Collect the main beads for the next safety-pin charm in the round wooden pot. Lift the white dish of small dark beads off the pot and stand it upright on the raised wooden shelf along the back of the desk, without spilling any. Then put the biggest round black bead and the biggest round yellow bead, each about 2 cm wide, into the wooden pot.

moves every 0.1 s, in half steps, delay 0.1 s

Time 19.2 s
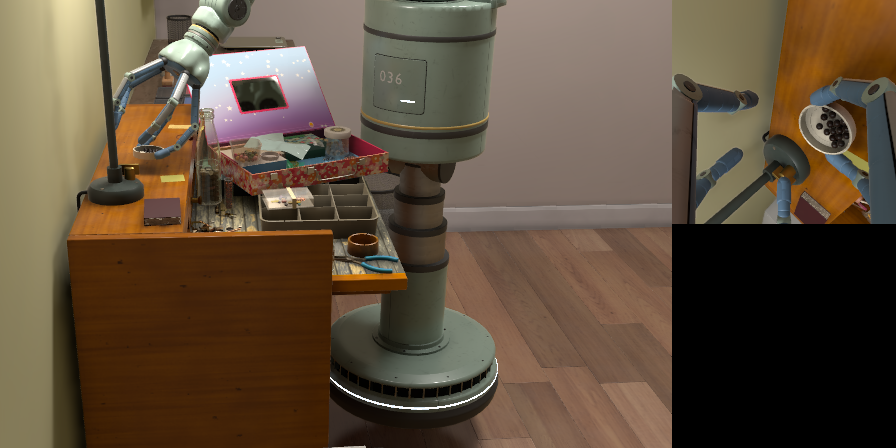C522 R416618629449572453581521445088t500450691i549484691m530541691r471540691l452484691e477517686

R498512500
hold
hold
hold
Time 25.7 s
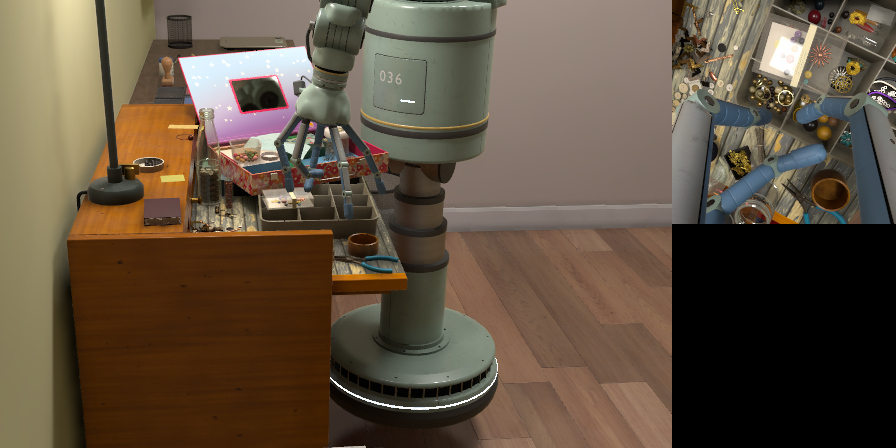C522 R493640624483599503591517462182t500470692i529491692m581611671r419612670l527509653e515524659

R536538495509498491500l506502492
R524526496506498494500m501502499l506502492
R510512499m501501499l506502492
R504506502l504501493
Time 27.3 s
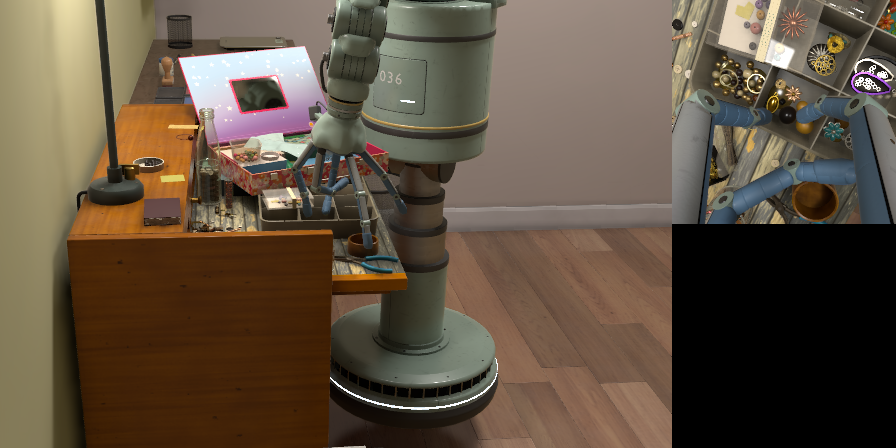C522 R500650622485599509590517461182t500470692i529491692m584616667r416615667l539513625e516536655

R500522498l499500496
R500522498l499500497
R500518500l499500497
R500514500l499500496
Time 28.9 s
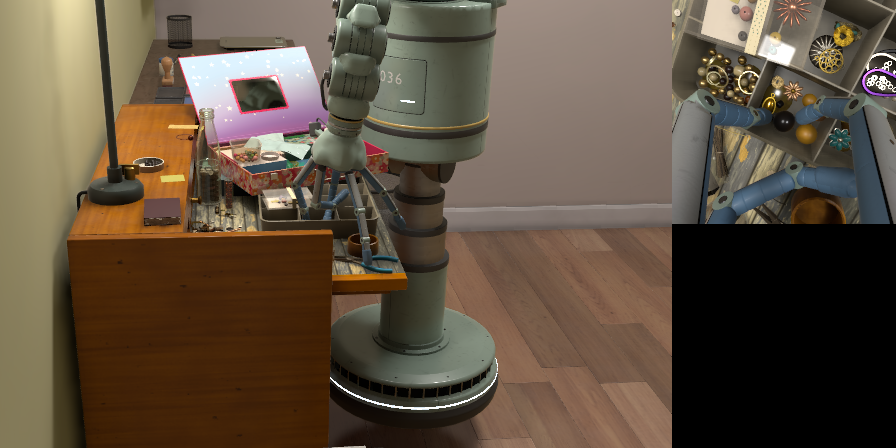C522 R500656622485598508591517461182t500470692i528491692m584616667r416615667l537512616e515543654

Ri502499500
hold
Ri499500499
Ri498501499
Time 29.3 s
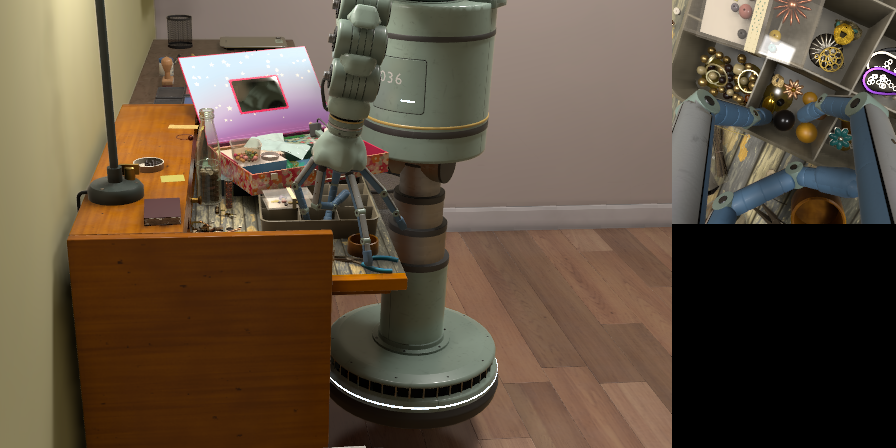C522 R500657622485598508591517461182t500470692i530490692m584616667r416615667l537512616e515543654

Ri496501499
Rt500501499i496501499
Rt500502498i495501499
Rt500501499
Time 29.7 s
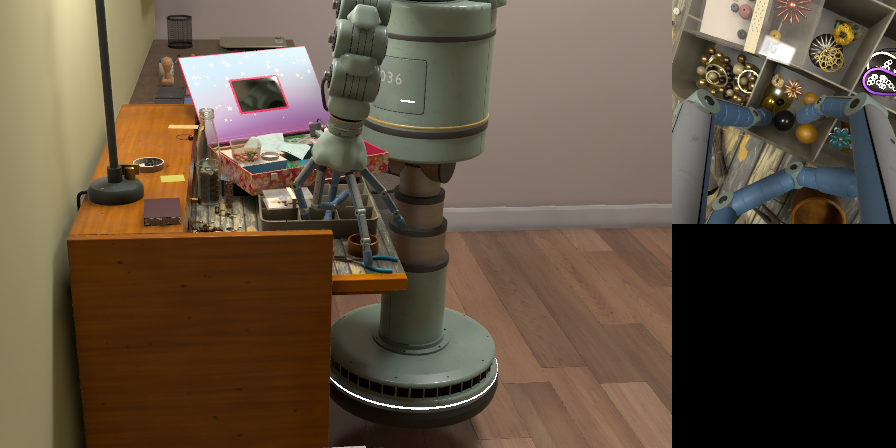C522 R500657622485598508591517461182t500471691i528491691m584616667r416615667l537512616e515543654

Rt500499501
Ri497501500
Ri498501500
hold
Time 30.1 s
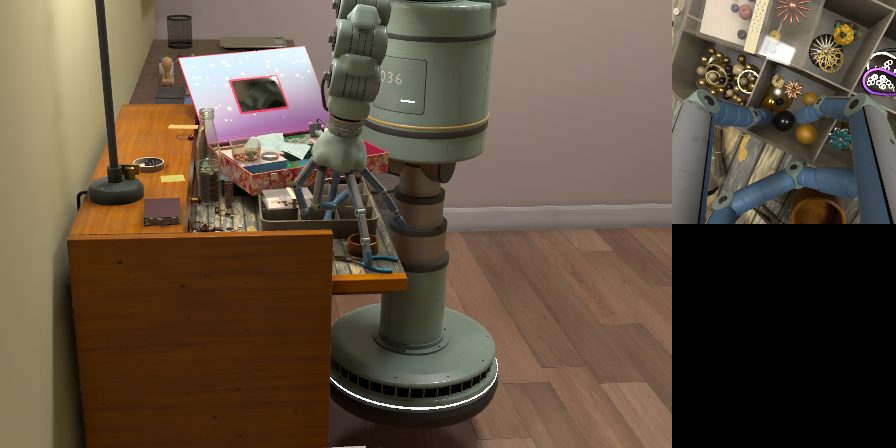C522 R500657622485598508591517461182t500471691i528491691m584616667r416615667l537512616e515543654

Rt500507500i494502500
Ri494502501
Rt500508500
Rt500509499i492502500
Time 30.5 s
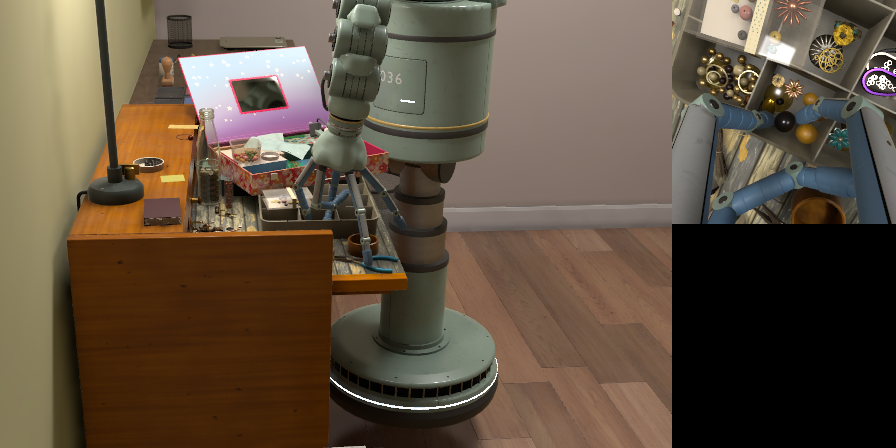C522 R500656622485598508591517461182t500475692i527491693m584616667r416615667l537512616e515543654

Rt500512497i489503497
Rt500512496i489504497
Rt500510496
Rt500508496i489504497
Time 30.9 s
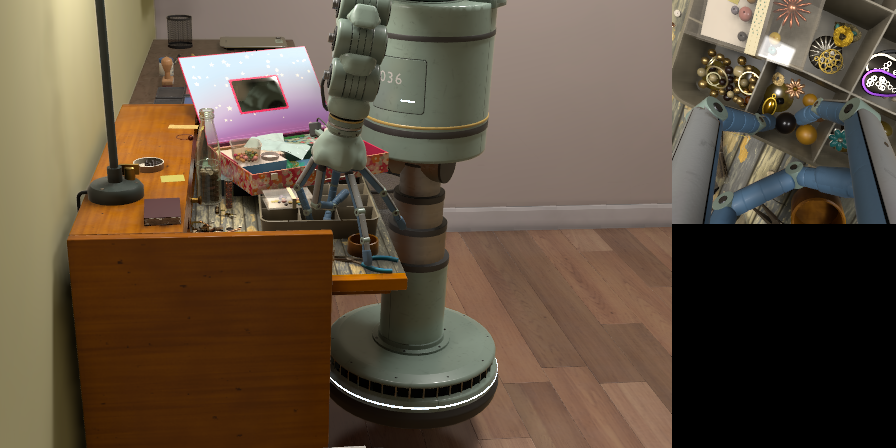C522 R500656622485598508590517461182t500478692i526492693m584616667r416615667l537512616e515543654

hold
Rt500506497
hold
hold
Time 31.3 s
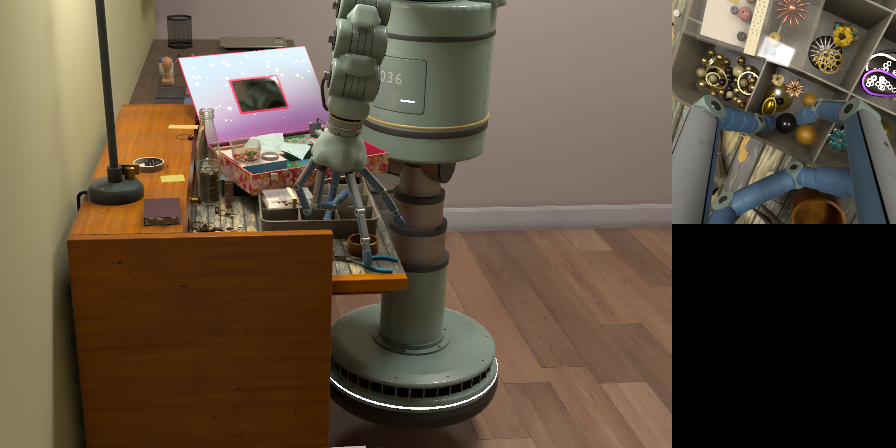C522 R500656622485598508590517461182t500478691i526492693m584616667r416615667l537512616e515543654

hold
hold
R500492500
R500480502
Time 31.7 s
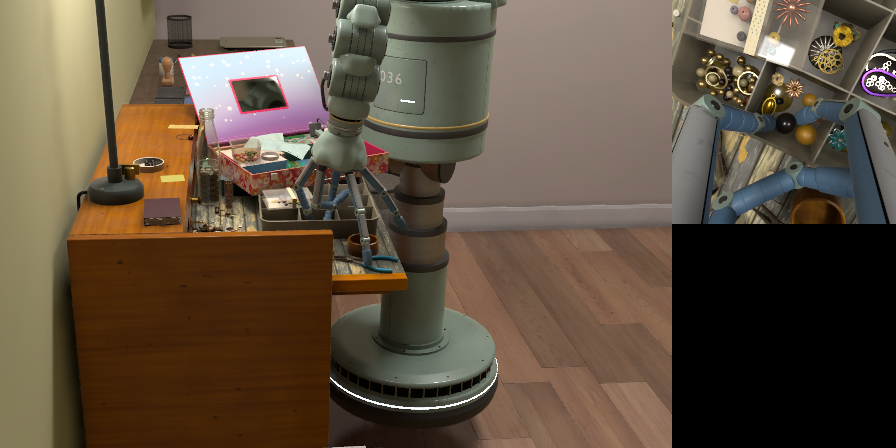C522 R500656622485598508590517461182t500478691i526492693m584616667r416615667l537512616e515543654

R500466502
R500458502
R498462502
R498472502
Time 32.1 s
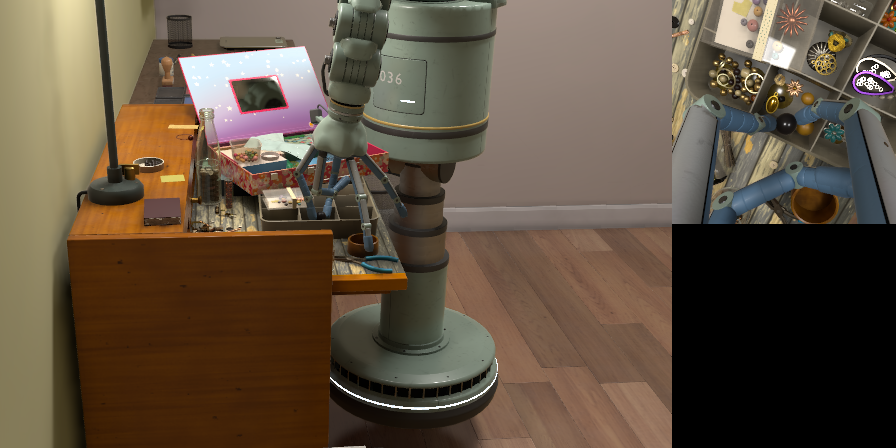C522 R500649622485599507590517461182t500479690i526492694m584616667r416615667l537512616e516537654

R502488502
hold
hold
hold
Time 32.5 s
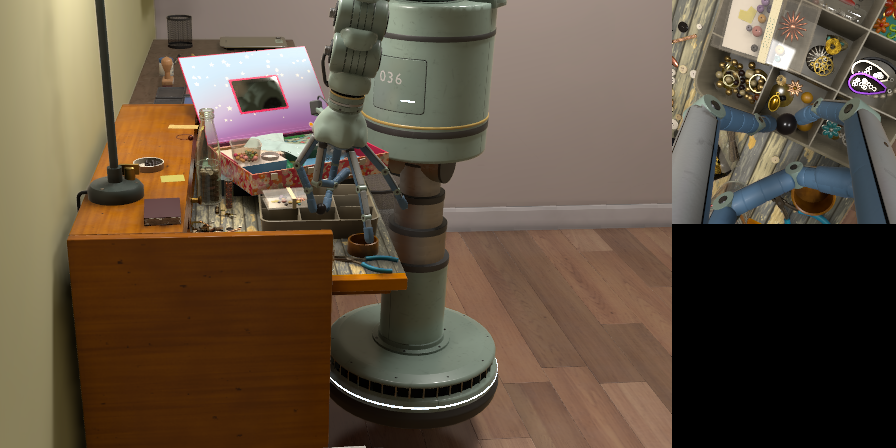C522 R500646623485599508590517461182t500479690i526492694m584616667r416615667l537512616e517534655

hold
R504490496
R511482489498502502500
R530484474496502504500
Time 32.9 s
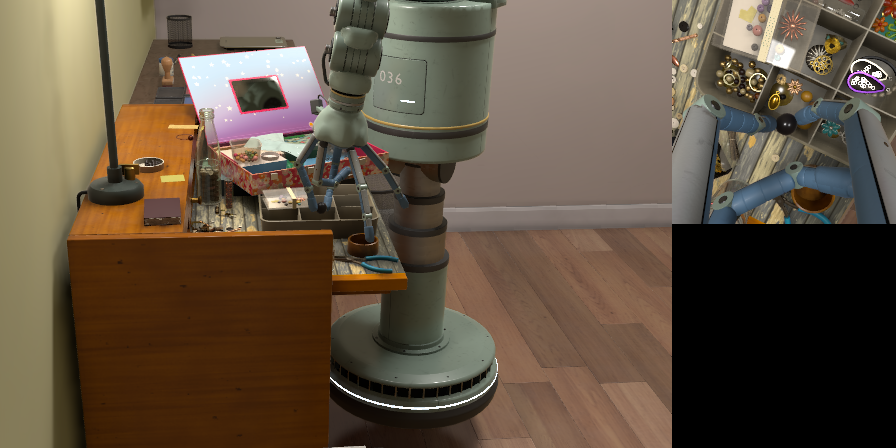C522 R500645622485598508590517461182t500479690i526492694m584616667r416615667l537512616e517533655

R549492458496502506500
R560498445497502508500
R566502441495502508500
R560512445495502508500
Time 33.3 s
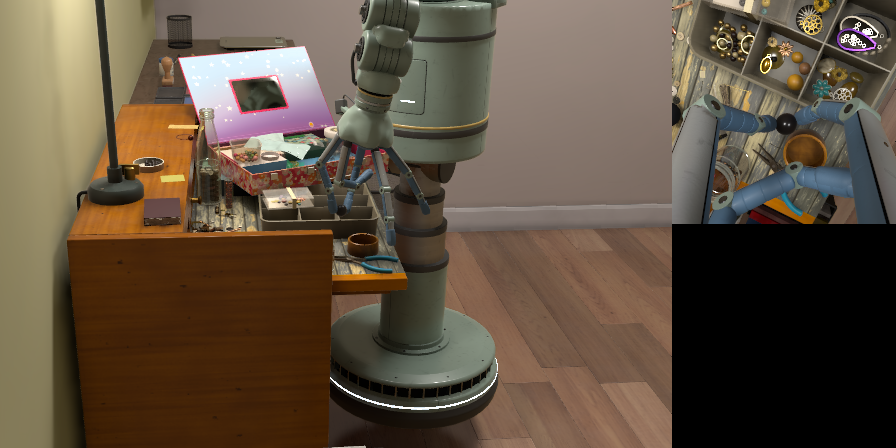C522 R510644613480598506589521459182t500479690i526492694m584616667r416615667l537512616e525535651

R551522454494502506500
R530534472
R513540491498500502500
R504534498e513520491
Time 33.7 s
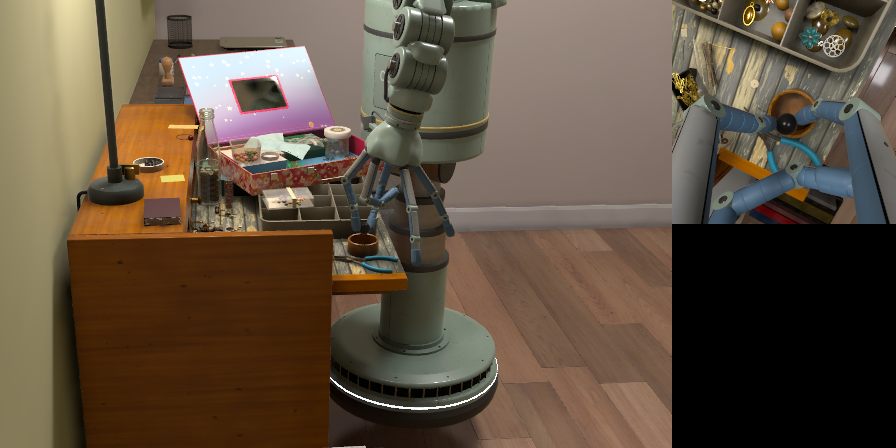C522 R519649605476597504587523457182t500479690i526492694m584616667r416615667l537512616e533544646

R500522498e509506489
R500510500
R500506502
hold
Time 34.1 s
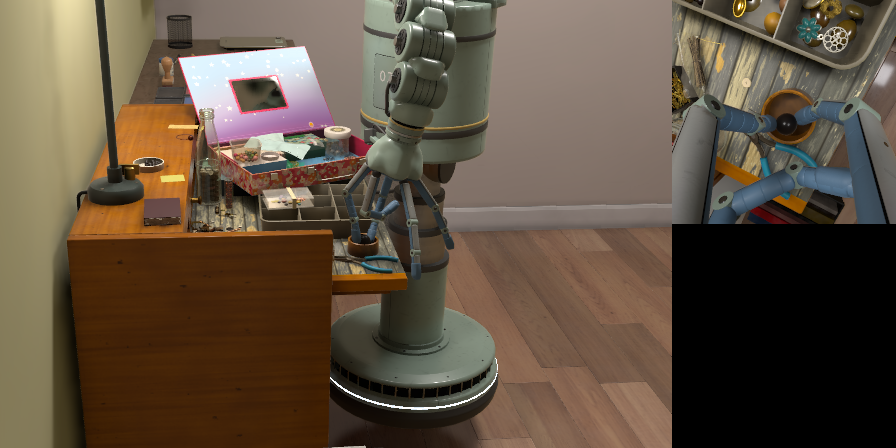C522 R519653604476597503587523457182t500479690i526492694m584616667r416615667l537512616e535548645

hold
Rt500494500i504499499
Rt500492500
Ri504499499
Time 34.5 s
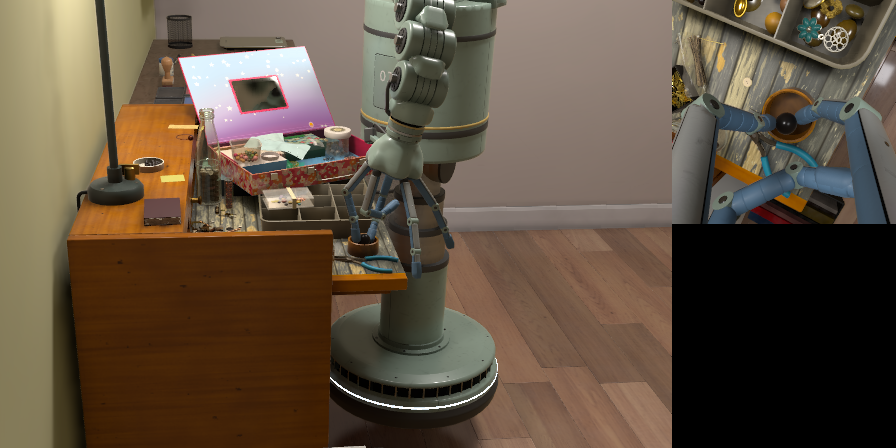C522 R519653604476597503587523457182t500476690i528491693m584616667r416615667l537512616e535547645

Rt500495500i504499499
Rt500501500i500500499
Ri498501499
hold
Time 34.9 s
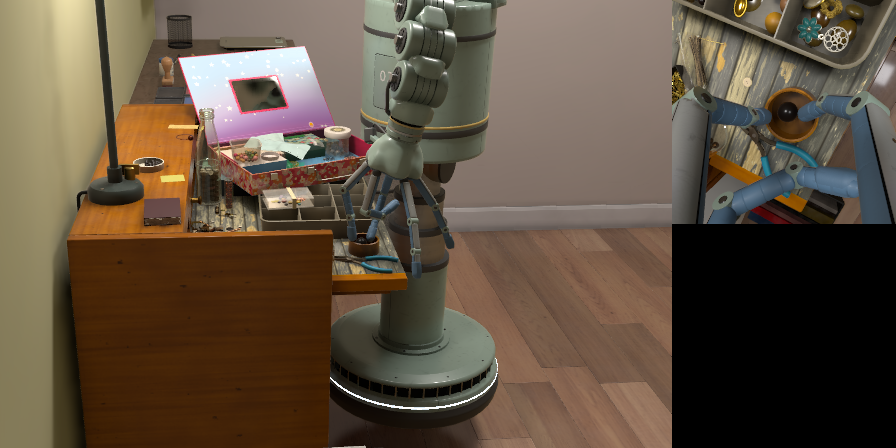C522 R519653604476597503587523457182t500471690i531490692m584616667r416615667l537512616e535547645

Rt500500501
Rt500499501
hold
Rt500499500
hold
R500498500
R500486500500498498500
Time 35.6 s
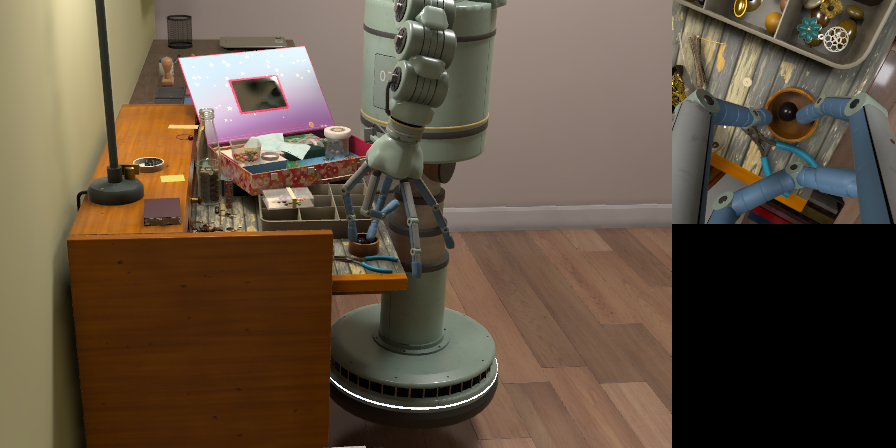C522 R519653604476597503587523457182t500471691i529491692m584616667r416615667l537512616e535547645

R500474500502494498500
R494466504504486496500
R491470513506478494500
R483480519505472492500
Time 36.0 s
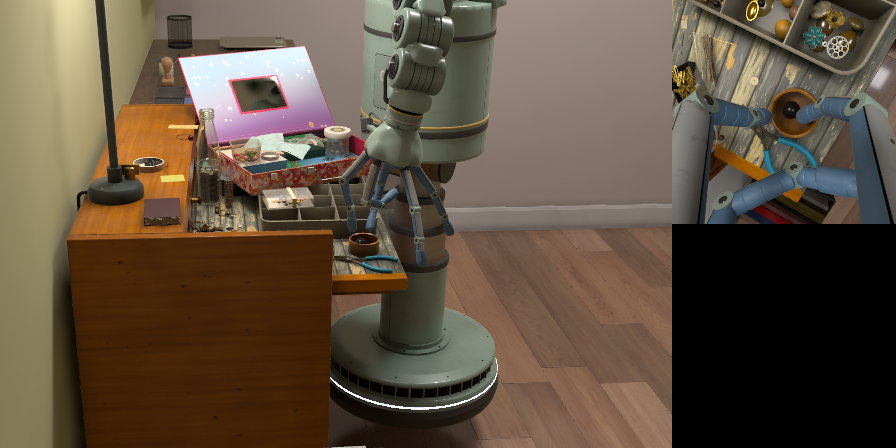C522 R519648605478597502591522464182t500471691i529491691m584616667r416615667l537512616e534543646

R482490525505470492500
R480496526505468492500
R482500525507468489500
R480502528507468489500
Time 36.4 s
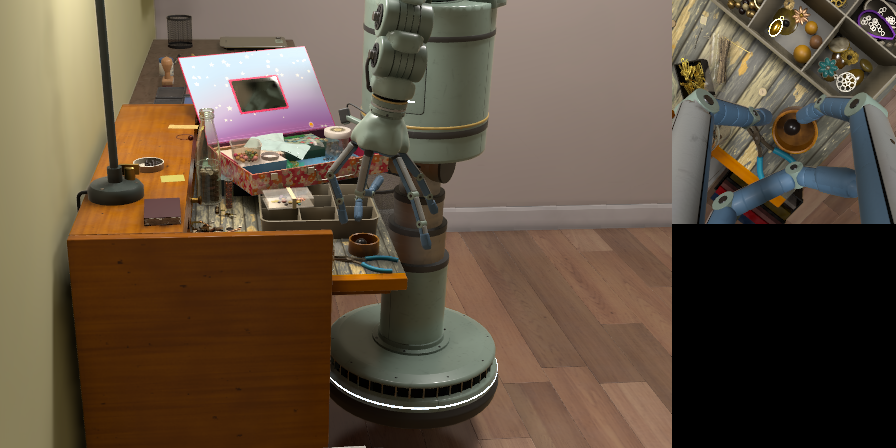C522 R516646610483599502598517487182t500471691i528491691m584616667r416615667l537512616e529536649

R478502528507468489500
R478502528507466489500
R480502526507466489500
R480502526505470492500
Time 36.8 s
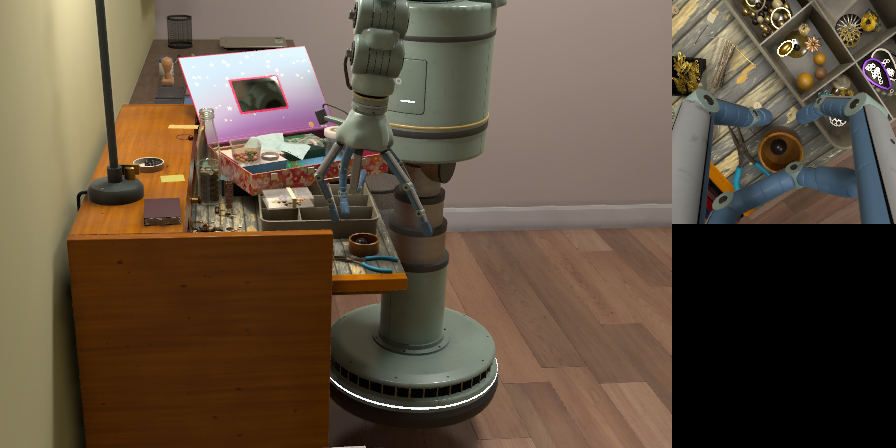C522 R512646616490599504599509512182t500471691i528491691m584616667r416615667l537512616e521535653

R484502523505474492500
R487502517504480494500
R491502511504488496500
R496500506502494498500
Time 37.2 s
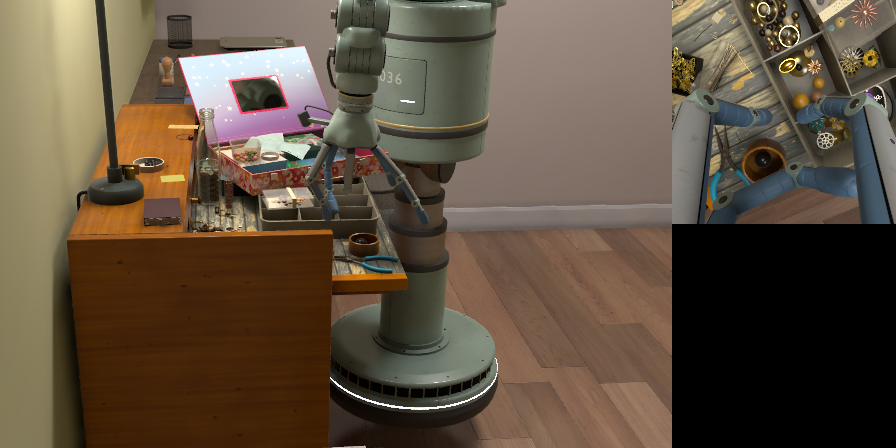C522 R509647620495600505596504529182t500471691i528491691m584616667r416615667l537512616e515535656

hold
R500500500
hold
hold
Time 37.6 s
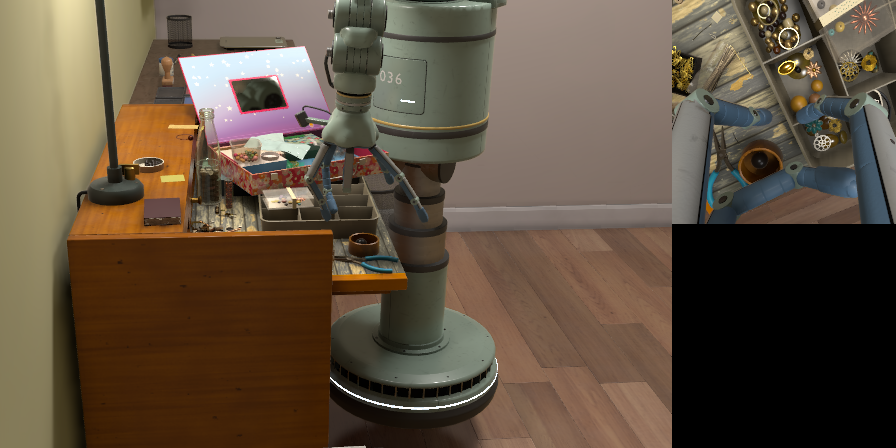C522 R509647621495600506595503530182t500471691i528491691m584616667r416615667l537512616e514535657

hold
R500508500
R500518500
R500526502
R498526502
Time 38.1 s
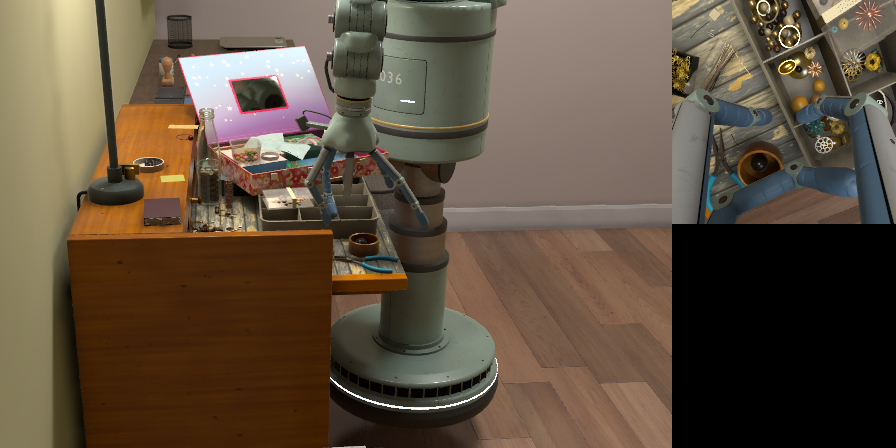C522 R509649621495600506595503530182t500471691i528491691m584616667r416615667l537512616e514537656

R500522502
R500516500
R492510501
R484508501
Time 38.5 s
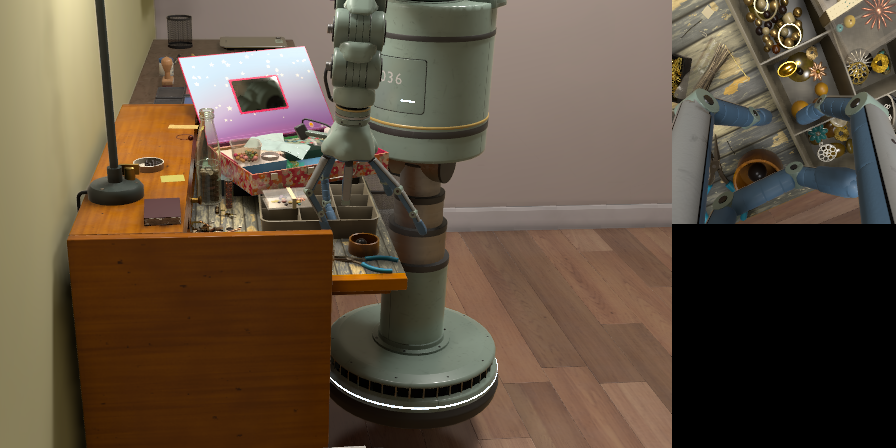C522 R508653621495600506595503530182t500471691i527491690m584616667r416615667l537512616e514540656

R476506502
R472502502
R476488504498502500500
R484474505498504500500
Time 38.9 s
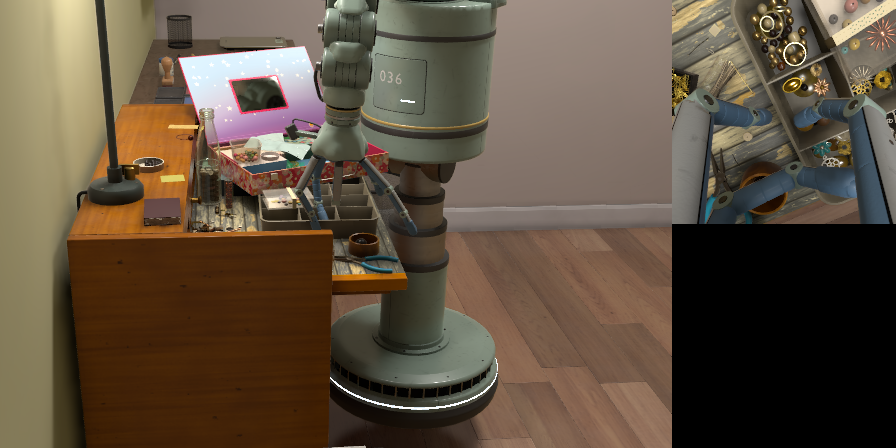C522 R503653621495600506595503530182t500471691i526491691m584616667r416615667l537512616e511541656

R494470504498510502500
R500480504498516504500
R502488502498520504500
R502492502496522504500
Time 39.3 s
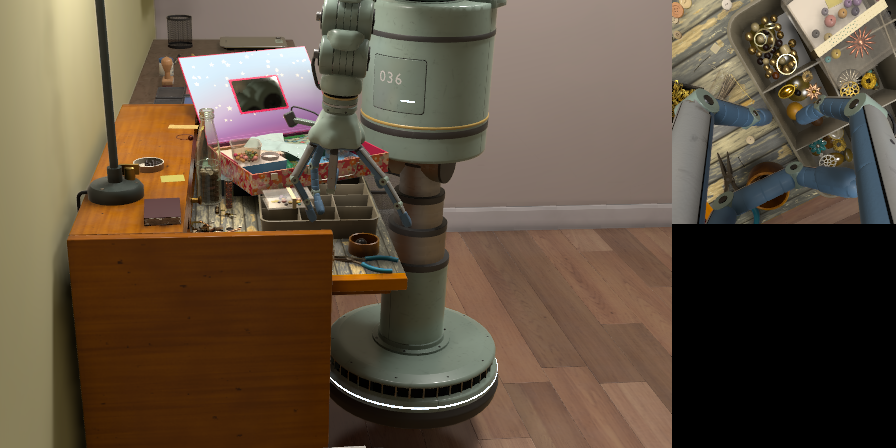C522 R502648622493600505597505522182t500471691i528491691m584616667r416615667l537512616e512535657

R502498504496522504500
R504500506496522504500
R504500504496522504500
R502500502496522506500
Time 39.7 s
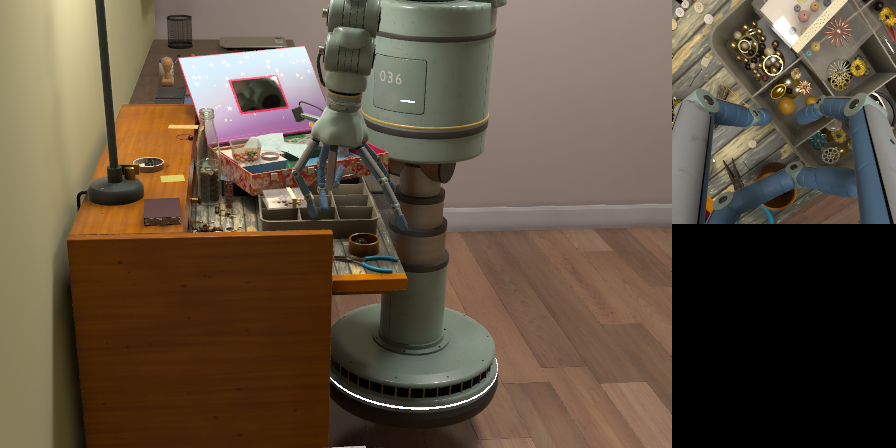C522 R503647623491600504599509505182t500471691i528491691m584616667r416615667l537512616e515532657

R502500502498522506500
R502500506498522504500
R502502506496522504500
R502502504496522504500
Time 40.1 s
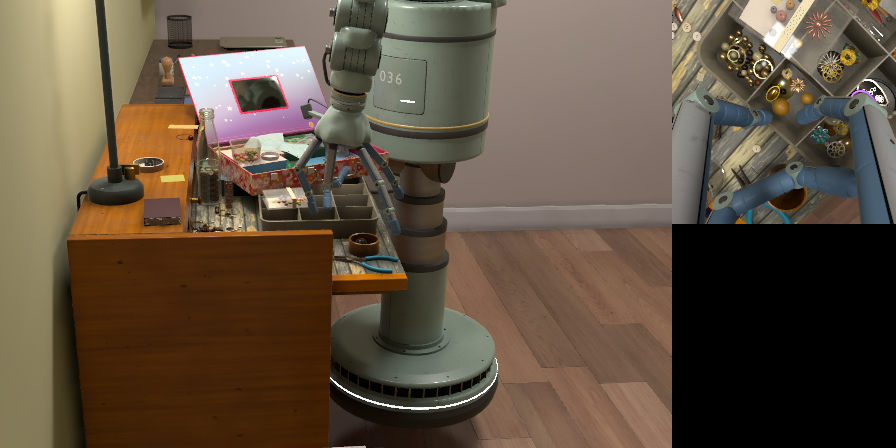C522 R503647624488599503599512489182t500471691i528491691m584616667r416615667l537512616e518531656

R502500500498518504500
R500500500498512502500
R502500502498506502500
hold
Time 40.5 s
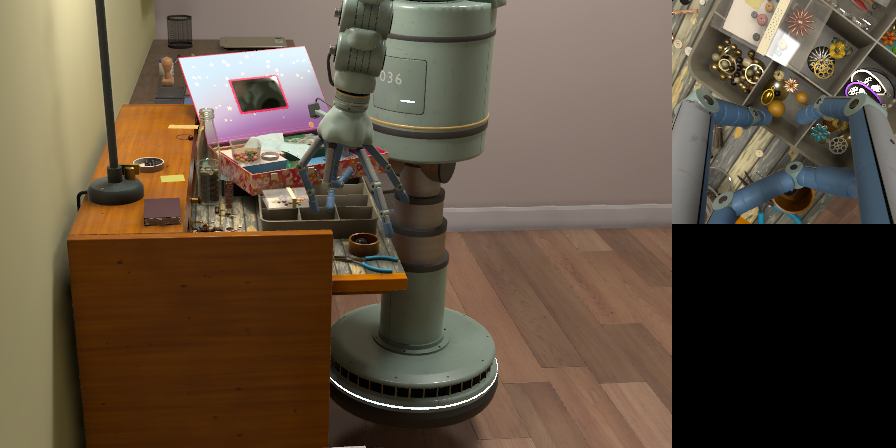C522 R503647624486599503596514477182t500471691i528491691m584616667r416615667l537512616e520530656

hold
hold
R498488500
R498478500
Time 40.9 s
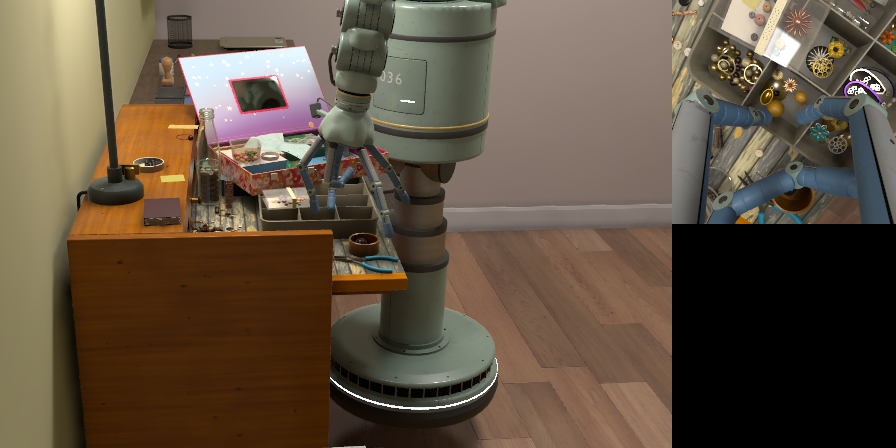C522 R503647624485599503596515477182t500471691i528491691m584616667r416615667l537512616e521530656

R498476500498504500500
R496482498496506500500
R494494498494510498500
R492506499494512498500
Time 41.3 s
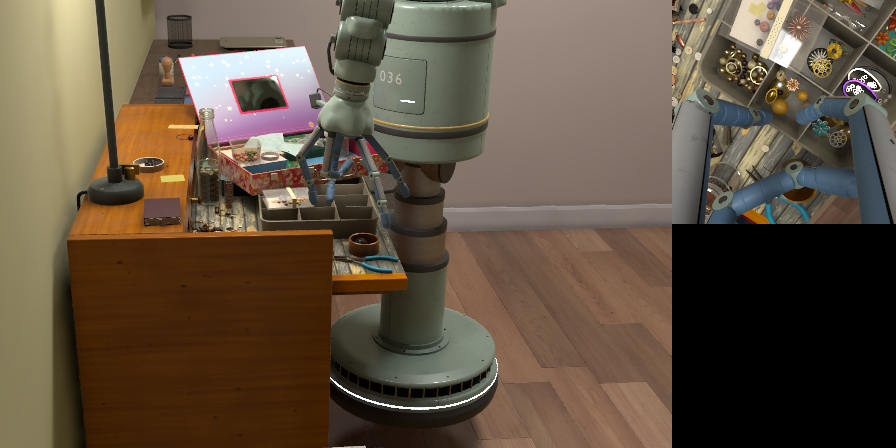C522 R502643624485599501595514474182t500471691i528491691m584616667r416615667l537512616e522526657

R490514497492514499500
R492514495490514501500
R492514497490514501500
R492516499492512501500
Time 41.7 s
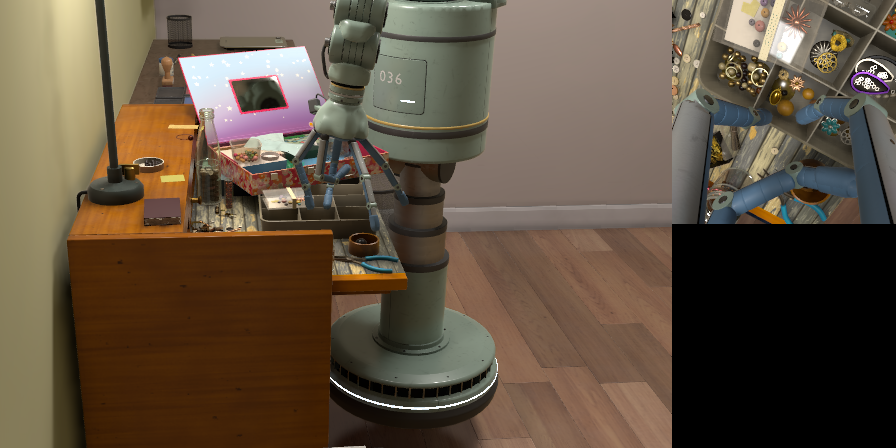C522 R501645623486599496592512463182t500471691i528491691m584616667r416615667l537512616e521526657

R492520499494508500500
R496524498496506500500
R500526500
R500526500498500500500
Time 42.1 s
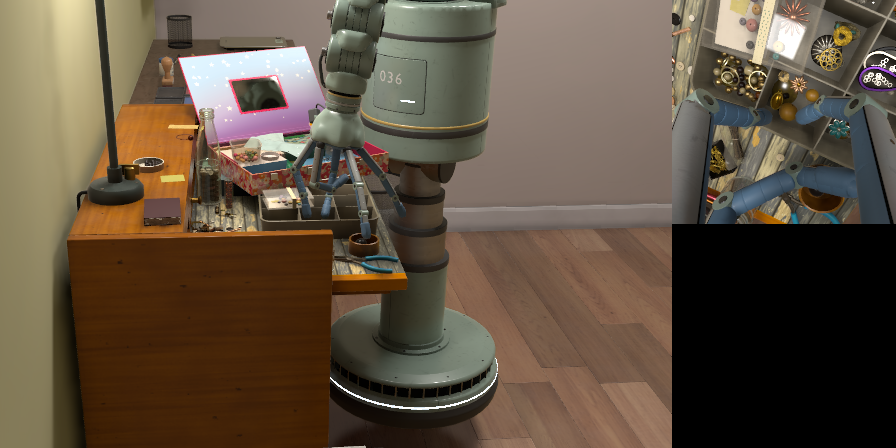C522 R499650622485599494590510457182t500471691i528491691m584616667r416615667l537512616e519529657

R500522500
R498518502
R500516500
R500512500
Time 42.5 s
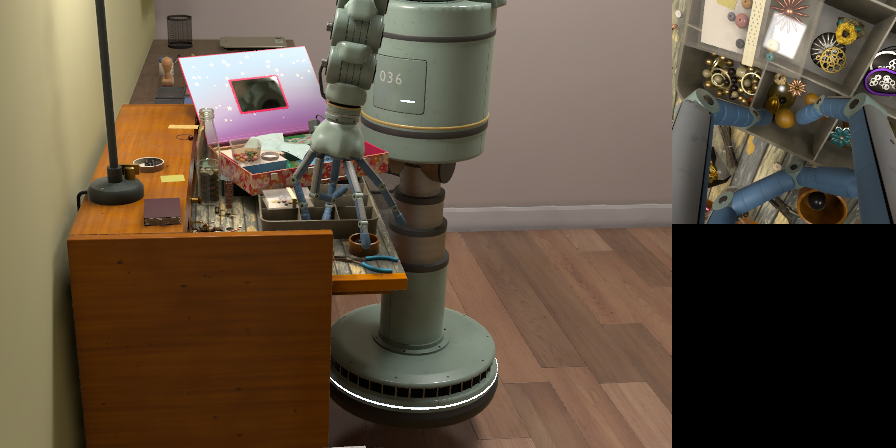C522 R499654622485599493590510457182t500471691i528491691m584616667r416615667l537512616e518533657

R500508500
hold
hold
hold
Rt500507501i494502501
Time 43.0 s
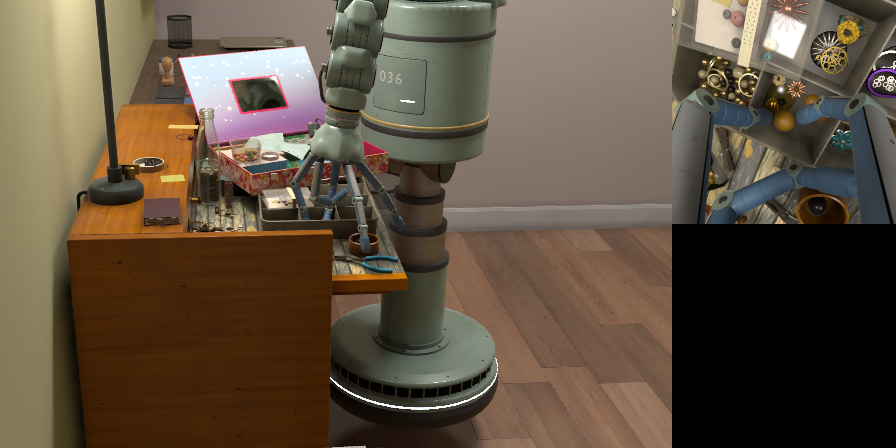C522 R499656622485599493590510457182t500471691i528491691m584616667r416615667l537512616e518535657

hold
Rt500507500i493502500
Rt500509499i491503499
Rt500511498i490503497
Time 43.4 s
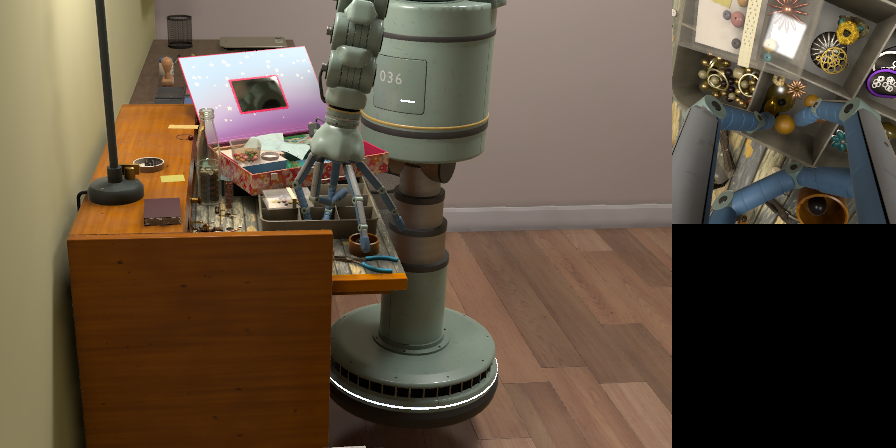C522 R499656622485599493590510457182t500476692i525492693m584616667r416615667l537512616e518534657

Rt500512497i489504497
Rt500513496
Rt500511496
Rt500509496
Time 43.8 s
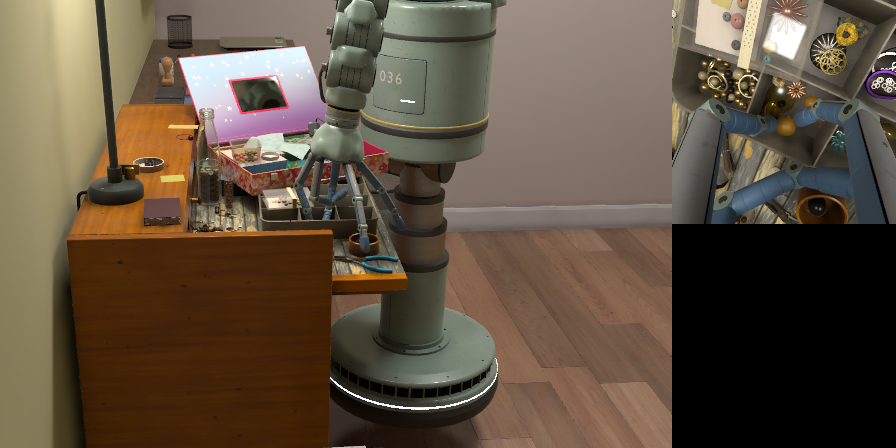C522 R499656623485599493590510457182t500480692i525492693m584616667r416615667l537512616e518534657

hold
hold
hold
hold
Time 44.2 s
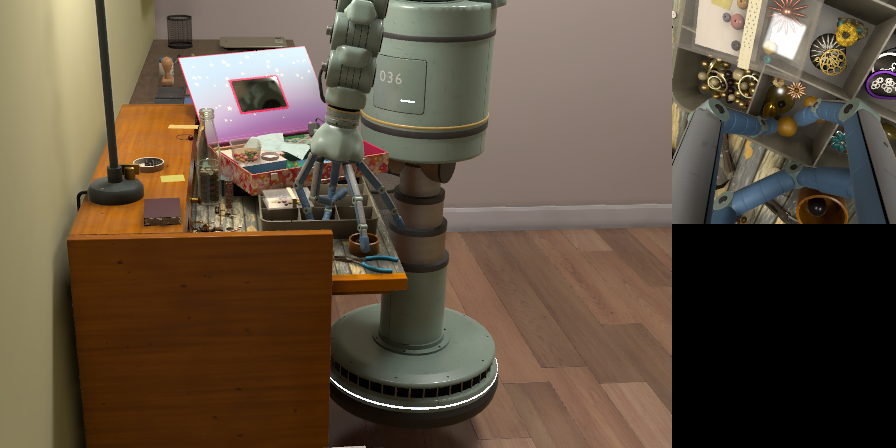C522 R499656623485599493590510457182t500481691i525492693m584616667r416615667l537512616e518534657

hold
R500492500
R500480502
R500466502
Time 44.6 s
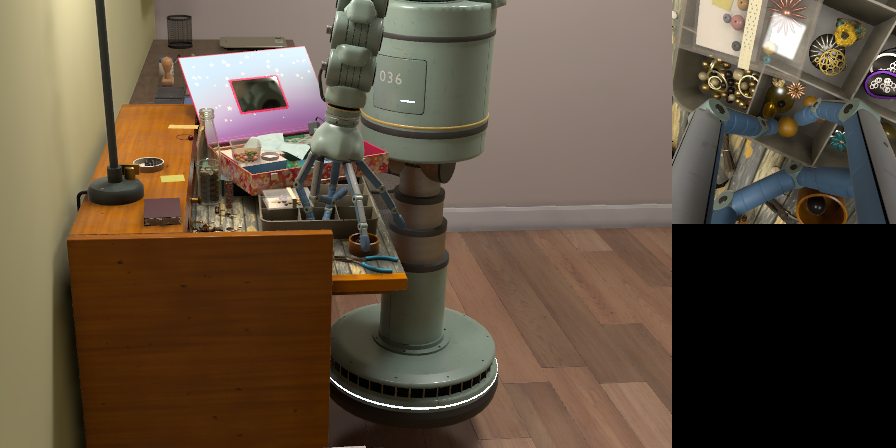C522 R499655623485599493590510457182t500483690i525492693m584616667r416615667l537512616e518534657

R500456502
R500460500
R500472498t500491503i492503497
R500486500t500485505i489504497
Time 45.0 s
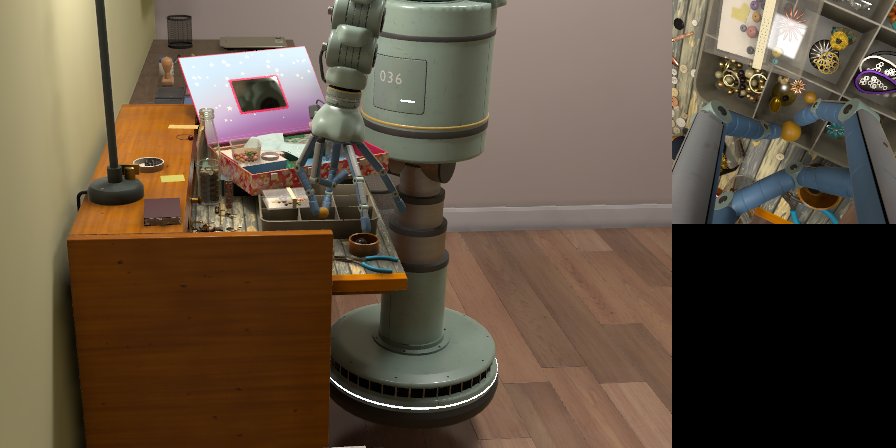C522 R499647623485599492590510457182t500487689i525492693m584616667r416615667l537512616e521527658

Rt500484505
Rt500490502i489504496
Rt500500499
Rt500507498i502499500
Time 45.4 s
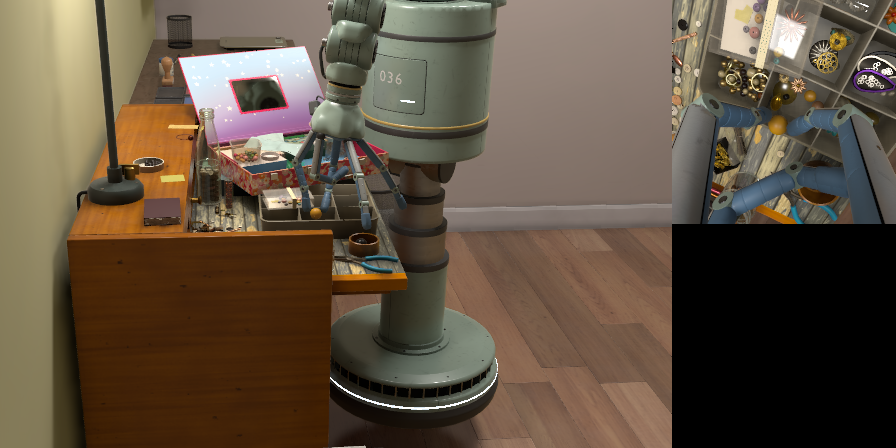C522 R499646623485599493590510457182t500469694i513496689m584616667r416615667l537512616e521525658

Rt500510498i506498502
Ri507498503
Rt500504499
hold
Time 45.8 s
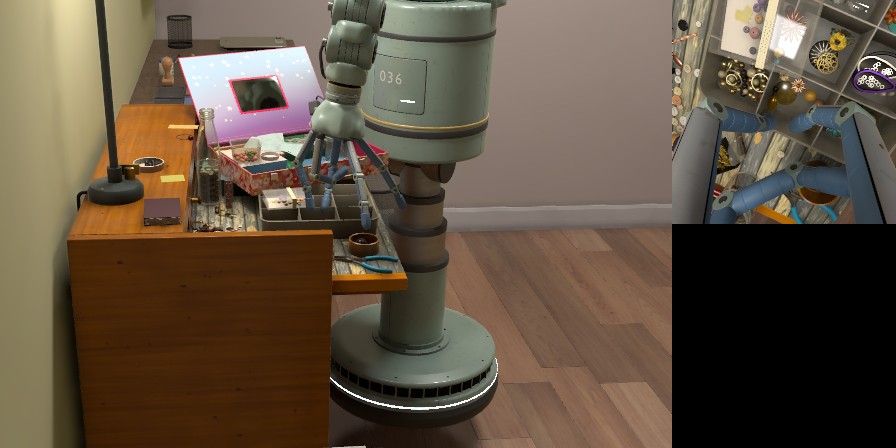C522 R499646623485599493590510457182t500478692i518494691m584616667r416615667l537512616e521525658

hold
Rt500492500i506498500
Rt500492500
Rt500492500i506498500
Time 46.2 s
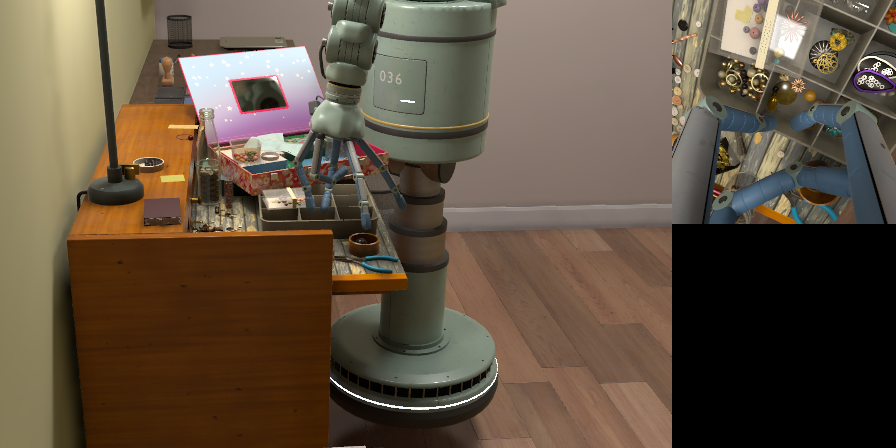C522 R499646623485599493590510457182t500475692i522493692m584616667r416615667l537512616e521525658

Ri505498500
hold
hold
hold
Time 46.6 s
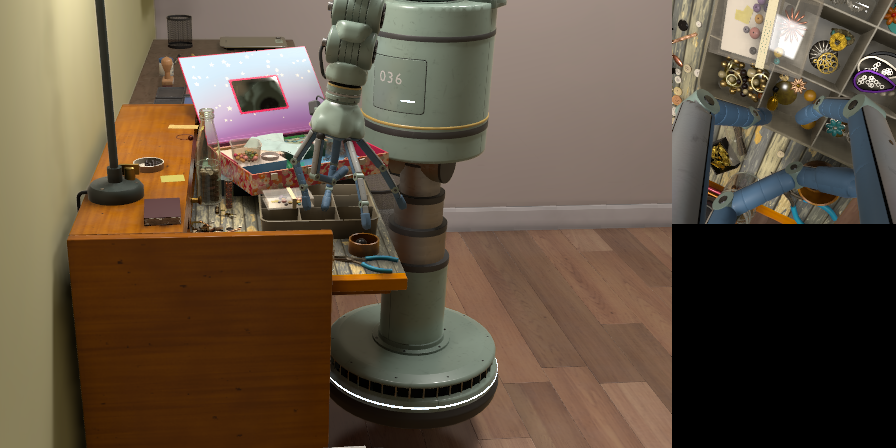C522 R499646623485599493590510457182t500470691i528491692m584616667r416615667l537512616e521525658

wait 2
R502500498502496500500
R504502498502492500500
R506502498504486498500
R508500497506480498500
